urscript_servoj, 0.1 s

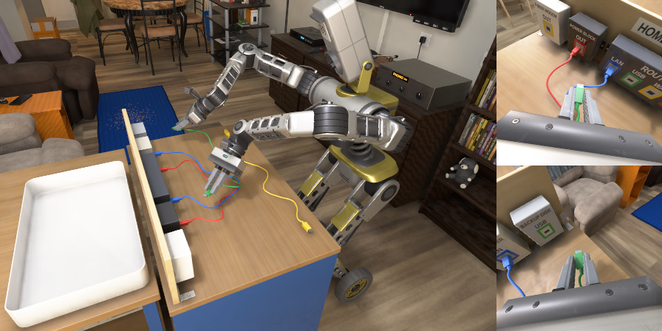R joints 116 56 -125 105 -132 67 92, 572 -365 886, 66 -39 -64, -50 -86 1, 16. L joints 114 5 -124 85 -113 73 109, 598 63 889, 70 30 -64, 39 -92 -1, 16. Torso joints 275. Base. Camera 850 802 1543, -37 -72 -59, -89 45 1
servoj([2.0218, 0.9724, -2.1842, 1.8269, -2.3019, 1.1724, 1.6048]) # right
rq_move(219) # right
servoj([1.9920, 0.0894, -2.1574, 1.4810, -1.9774, 1.2714, 1.9063]) # left
rq_move(219) # left
set_torso([0.275])
set_base([0.000, 0.000, 0.0000])

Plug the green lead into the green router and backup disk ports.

servoj([1.9579, 0.9990, -2.1362, 1.6912, -2.2456, 0.8601, 1.2675]) # right
rq_move(255) # right
servoj([1.9366, 0.0597, -2.1447, 1.3628, -2.0408, 1.0266, 1.6889]) # left
rq_move(255) # left
